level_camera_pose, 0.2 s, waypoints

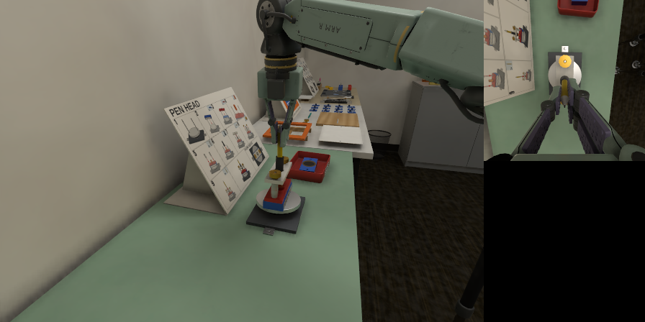R 83 180 583, 4 99 13, 94 0 -34, 9. Camera 1186, -1 38 92, 100 2 0
R521545396504599513594500466009

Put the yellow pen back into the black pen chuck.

R521547397500600503594501466000
